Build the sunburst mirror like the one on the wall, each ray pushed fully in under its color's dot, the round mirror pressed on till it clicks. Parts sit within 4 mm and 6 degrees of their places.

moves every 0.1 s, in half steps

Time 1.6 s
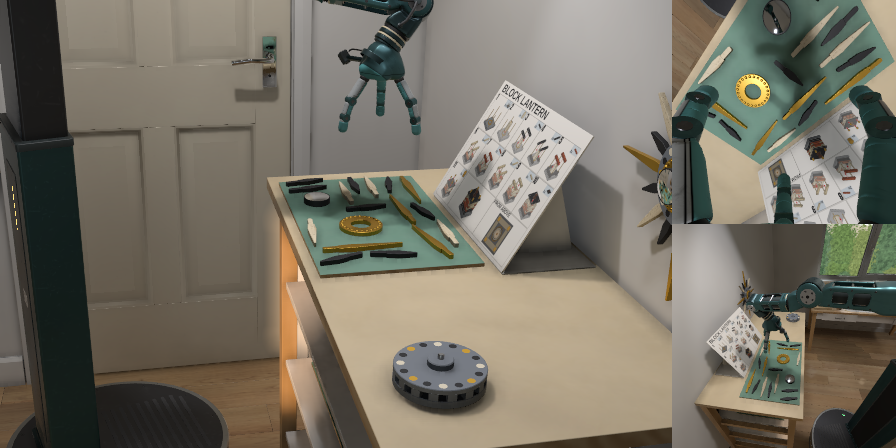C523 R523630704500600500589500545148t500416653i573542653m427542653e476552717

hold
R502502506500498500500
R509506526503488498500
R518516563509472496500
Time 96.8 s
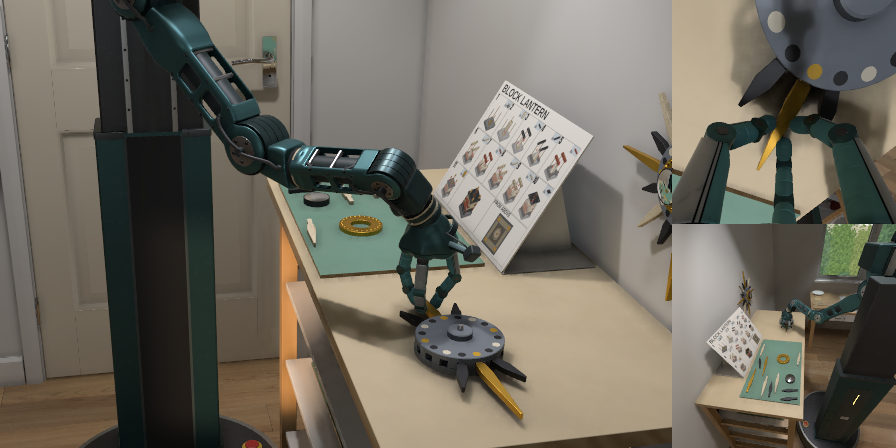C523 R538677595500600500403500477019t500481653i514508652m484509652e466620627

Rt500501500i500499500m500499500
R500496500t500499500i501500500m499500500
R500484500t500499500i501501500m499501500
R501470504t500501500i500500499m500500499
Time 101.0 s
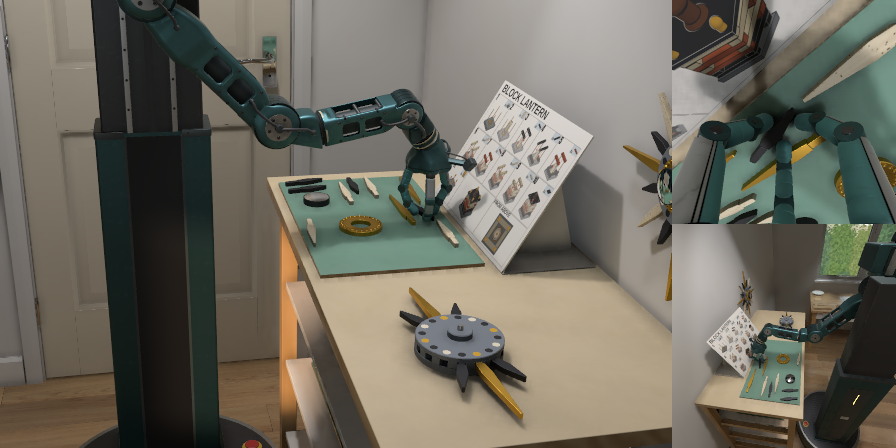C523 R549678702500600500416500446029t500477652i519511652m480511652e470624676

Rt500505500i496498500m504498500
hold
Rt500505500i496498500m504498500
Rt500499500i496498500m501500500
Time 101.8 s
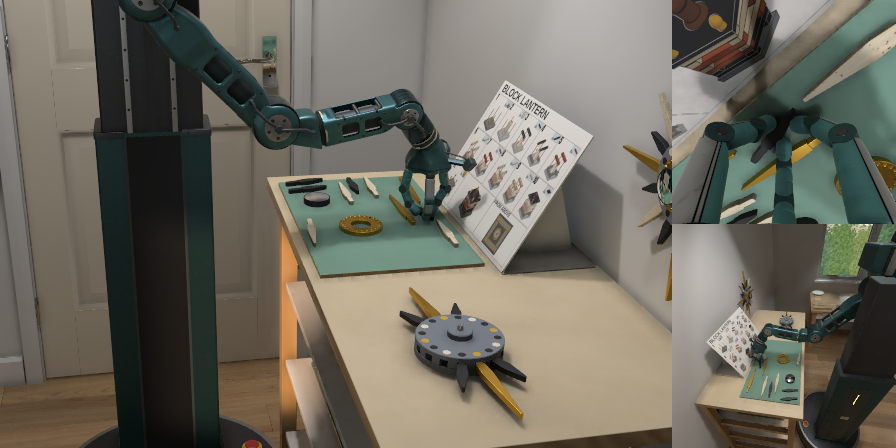C523 R549679702500600500416500446019t500481652i514508652m484509652e470624676

Rm503498499
hold
hold
hold
R499488498
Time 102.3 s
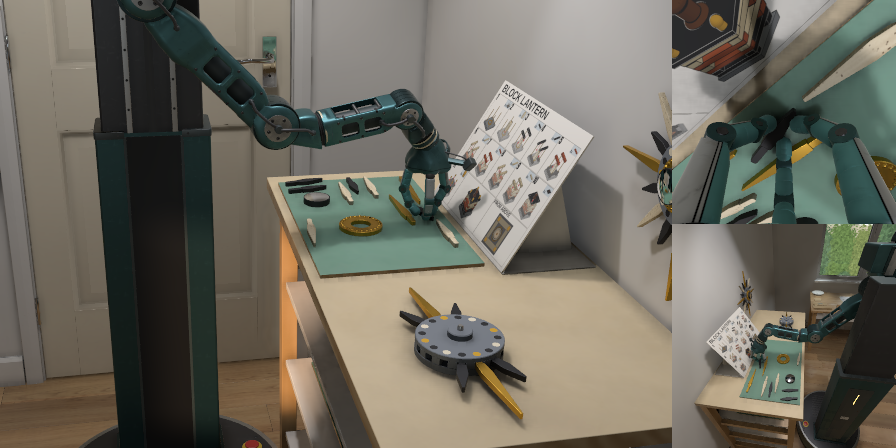C523 R548678702500600500416500446019t500481653i514508652m484509652e470624676

R498472497497496500500
R498462487489476495500
R489462471480454492500m502497498
R480466448467434492500t500504498i499499499m502497498
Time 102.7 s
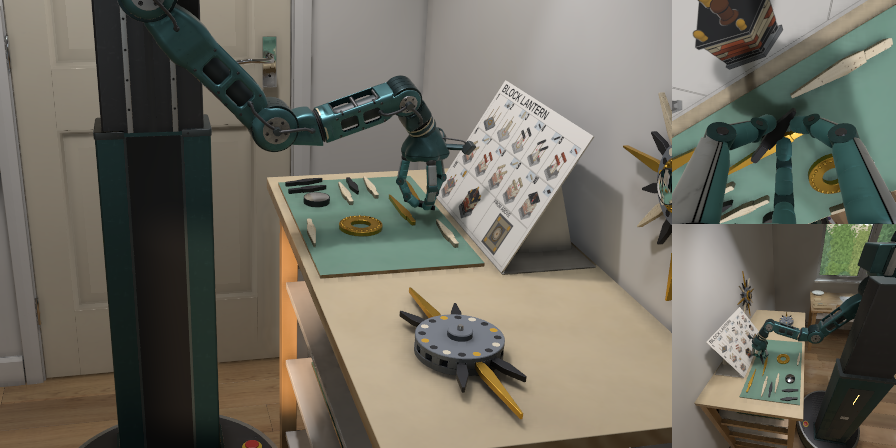C523 R547671698505599489431496428019t500481653i514508652m484509652e469625675

R474474430457422491500m502497499
R476486419451416493500m502497499
R478492415449414494500i500499500m502497499
R478498415449414497500i500499500m502497499
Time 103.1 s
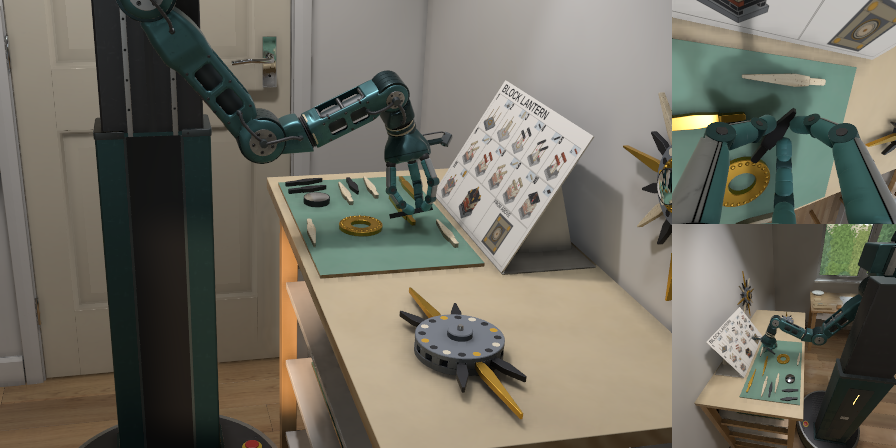C523 R542667679526590464485467407019t500481653i514508652m484509652e464629672

R479502412448416500500i500499500m502497499
R482506412452420502500i500499500m502497499
R484510413456422504500i500499500m502497499
R484510413460426506500i500499500m502497499
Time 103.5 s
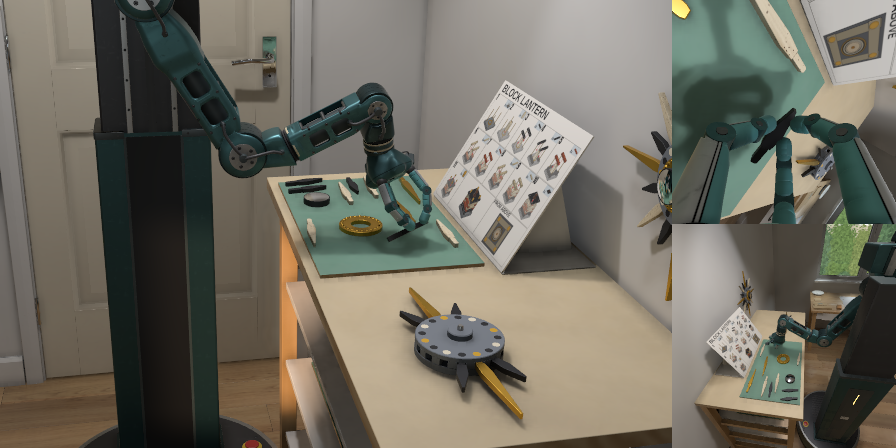C523 R539669660549577458536439430019t500481652i515508652m484509652e456635666

R486508412463430507500i500499500m502497499
R486506412465434506500i500499500m502497499
R486504412467436506500i500499500m502497499
R485502410471438508500i500498500m502497499
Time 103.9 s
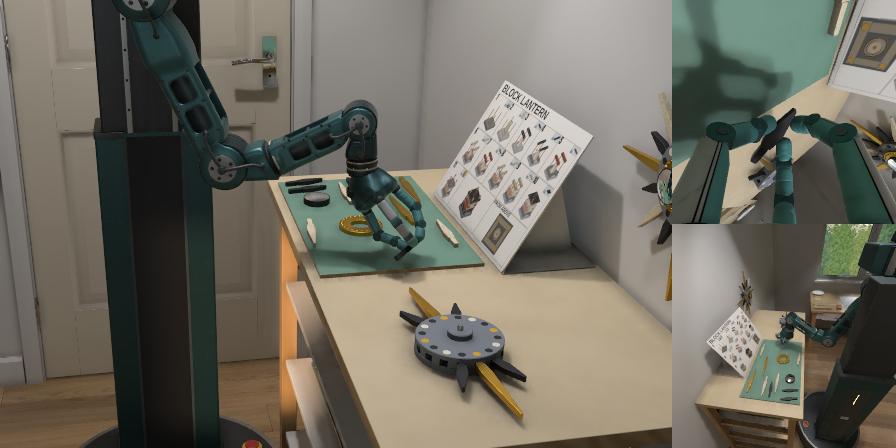C523 R536670641564570468564429472020t500481652i515508652m484509652e449639660

R484500408471440511500i500498500m502497499
R482496410470442514500i500498500m502497499
R479494412473442517500i500498500m502497499
R476492411475440523500i500498500m502497499
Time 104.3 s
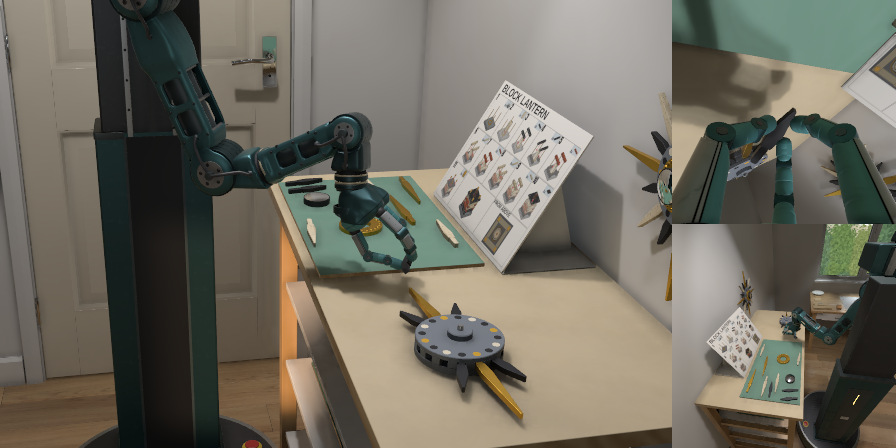C523 R531669622567573484574435517019t500481652i515508652m484509652e446639653

R475492410475440527500i500498499m502497498
R475494410475440530500i500498499m502497499
R472496409476436535500i500498499m502497499
R472494409477432536500i500498500m502497499
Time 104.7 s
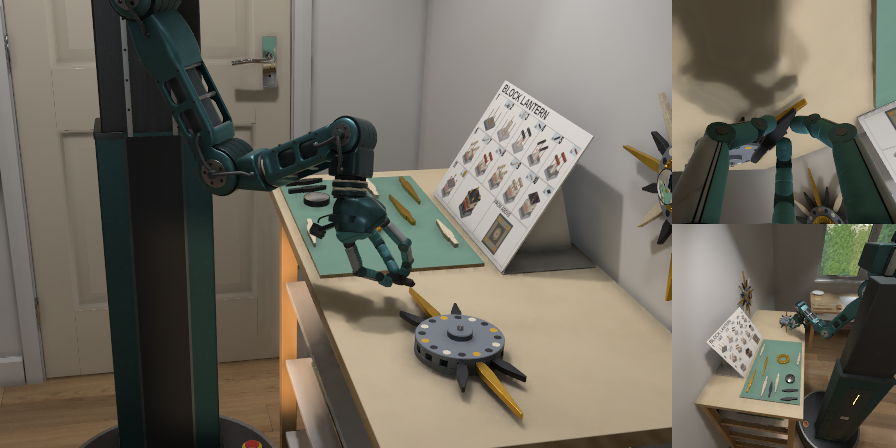C523 R525668602552585499568459561019t500481652i514508652m484509652e451636643

R474490408476430539500i500498500m502497499
R474488405476426542500i500498500m502497499
R475486403477424543500i500498500m502497499
R476484404479426542500i500498500m502497499
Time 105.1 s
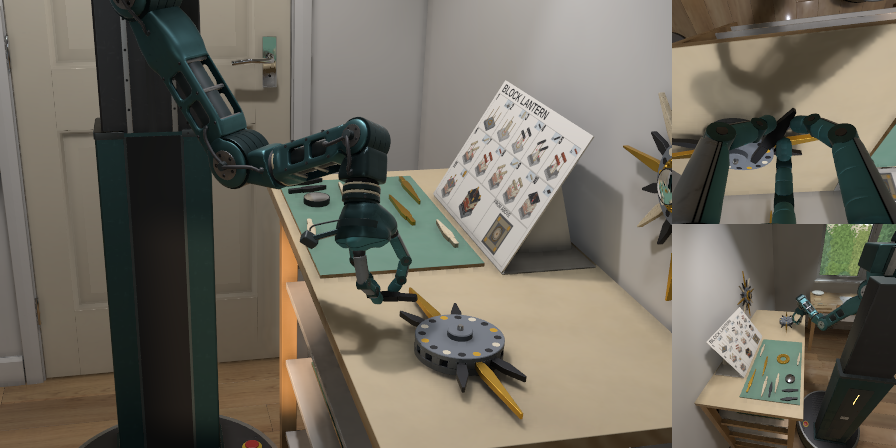C523 R518666581522597505532488594019t500481652i515508652m484509652e458628632

R478482415482430540500i500498500m502497499
R485486437486448532500i500498500m502497499
R491490460491466521500i500498499m502497499
R494496482495482511500i500498499m502497499
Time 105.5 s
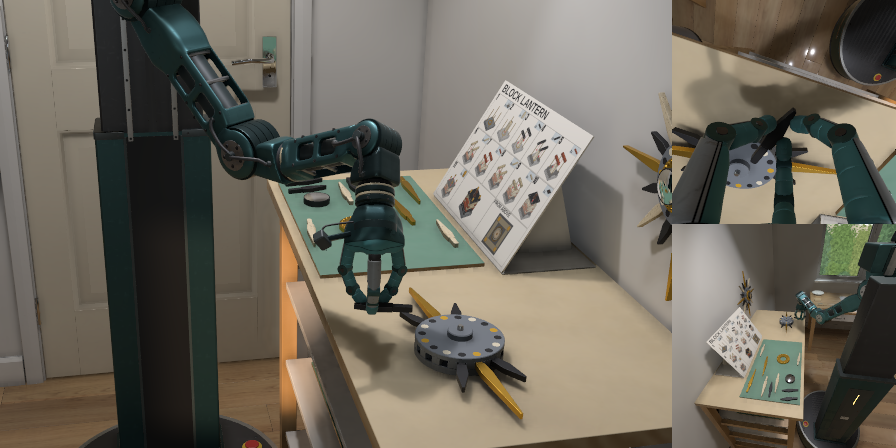C523 R514663569500600500499500600019t500481652i514508652m484509652e463621625

Ri500498499m502497499
R500500500499500498500i500498500m502497499
Ri500498500m502497499
R500502500i500498500m502497499
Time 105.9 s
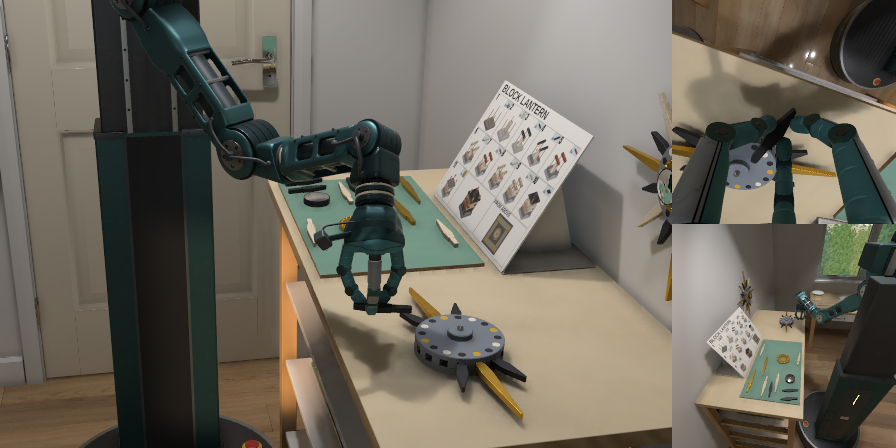C523 R514663568500600500498500600019t500481652i514508652m484509652e463621625

R500516503i500498500m502497499
R500532503499500498500i500498499m502497498
R500550503i500498499m502497498
R501560502500500497500i500498499m502497498
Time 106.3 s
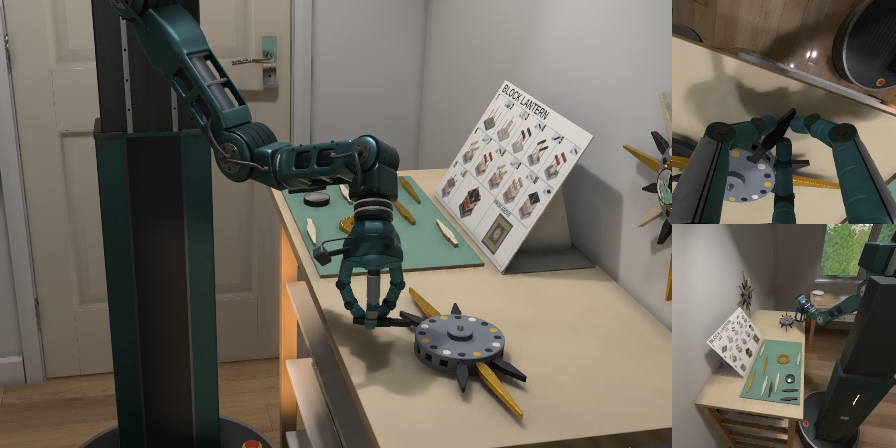C523 R514671569500600499498501600019t500481652i514508652m484509652e462623626

R503548500i500498500m502497499
R503528500i500498500m502497500
R506512501i500498500m502497500
R509504499i500498500m502497499
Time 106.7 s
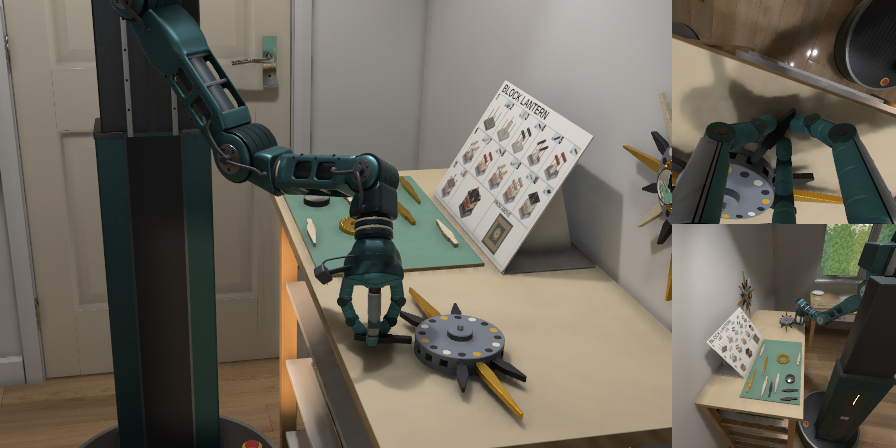C523 R515677569501600500498500600019t500481652i514508652m484509653e461623626

R513498498i500498499m502497498
R516498498i500498499m502497498
R523500498i500498500m502497499
R530500498i500498500m502497499
